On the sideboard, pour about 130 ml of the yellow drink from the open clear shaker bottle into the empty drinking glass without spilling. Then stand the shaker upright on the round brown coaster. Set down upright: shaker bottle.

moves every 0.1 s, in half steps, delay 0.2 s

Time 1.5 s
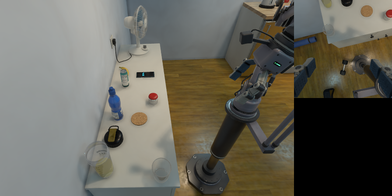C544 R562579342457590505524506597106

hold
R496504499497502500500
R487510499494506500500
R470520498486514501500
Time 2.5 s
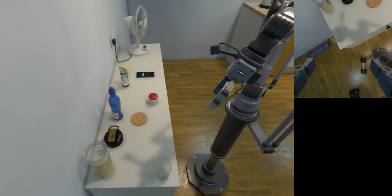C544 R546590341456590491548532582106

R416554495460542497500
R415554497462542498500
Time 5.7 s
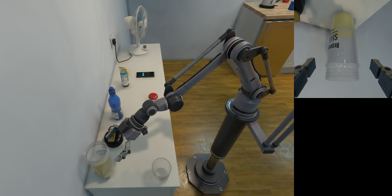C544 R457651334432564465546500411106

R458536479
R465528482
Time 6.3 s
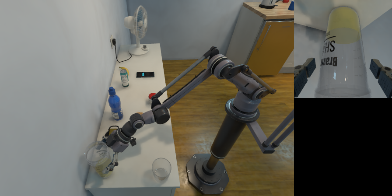C544 R445661328432564465546500411106

R500500500499500499460
R500500500499500499460
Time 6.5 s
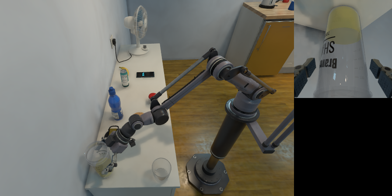C544 R444662328432564465546500411106

R499500501500500500460
R500500500501500501460
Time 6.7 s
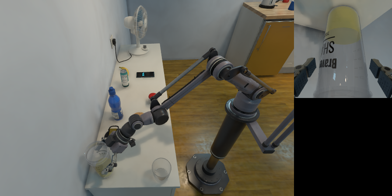C544 R444662328432564464546500411100

R500500500500500500490
R500500500500500500490
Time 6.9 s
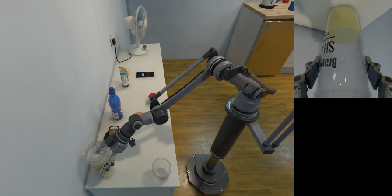C544 R444662328432564465546500411081

R500500500500500500490
hold
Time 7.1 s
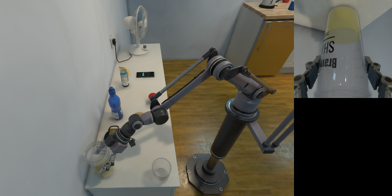C544 R444662328432564464546500411081

hold
hold
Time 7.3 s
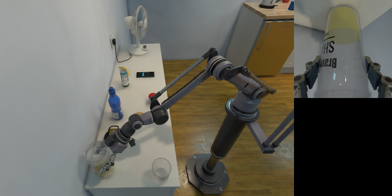C544 R444662328432564465546500411081

hold
R501492501
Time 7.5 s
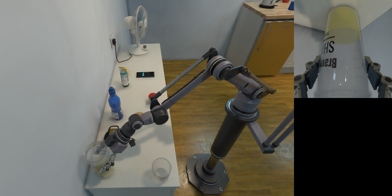C544 R444662328432564465546500411081

R509480502503500500500
R526466507510500501500
